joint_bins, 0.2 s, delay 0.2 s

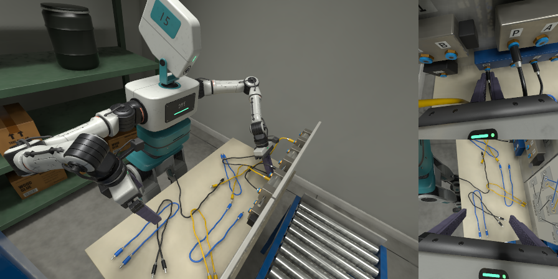R joints 79 87 -50 101 116 -104 -50, 370 -400 251, 12 38 -91, 96 -30 1, 128. L joints 105 40 -121 101 63 -51 72, 609 205 68, 57 -2 -82, -4 -100 0, 12. Torso joints 370. Base. Camera 672 -615 764, -40 70 -59, 81 58 14

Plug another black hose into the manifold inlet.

128 129 128 130 129 128 129 255 134 126 124 127 142 127 121 0 128 128 128 128
